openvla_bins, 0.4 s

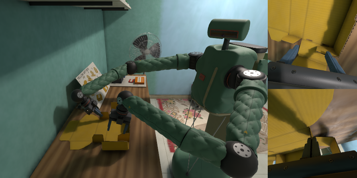R -231 182 1092, 64 66 39, -1 -50 86, 2. L -97 231 873, -26 86 43, 96 24 12, 80. Base. Camera 689, 0 -90 -44

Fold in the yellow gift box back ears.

135 121 124 128 112 160 0 128 128 128 128 128 128 186 128 128 128
